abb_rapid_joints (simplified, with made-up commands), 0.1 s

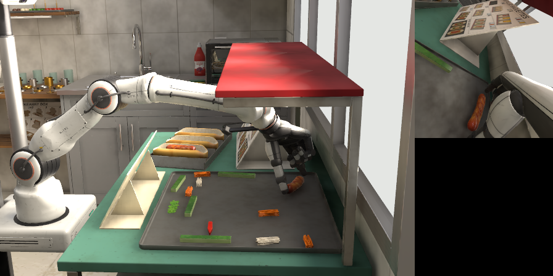R joints 12 45 52 20 70 -114, 858 -49 36, 31 -12 -94, 46 89 4, 86, tips 22 -7 176, 22 139 178, 9 62 106, -14 57 94, -30 55 85. Torso joints 341. Base. Camera 720 -1406 540, -8 96 -27, 100 8 -2
MoveAbsJ [12.2,44.6,52.3,19.5,70.0,-113.6], v10, fine, tool0;
g_MoveTo 85.6;
Set_thumb [21.6,-6.6,176.4];
Set_index [21.7,138.7,178.2];
Set_middle [8.8,61.9,106.0];
Set_ring [-13.9,56.8,93.9];
Set_little [-30.0,55.1,84.9];
Set_torso [341.2];
Set_base [0.0,0.0,0.0];

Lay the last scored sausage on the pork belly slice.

MoveAbsJ [12.1,47.7,47.0,15.7,74.4,-111.6], v300, fine, tool0;
g_MoveTo 85.2;
Set_thumb [21.7,-6.6,176.4];
Set_middle [8.8,61.9,106.3];
Set_ring [-14.7,56.9,93.9];
Set_little [-30.3,55.5,84.5];
Set_base [0.0,-0.1,0.0];
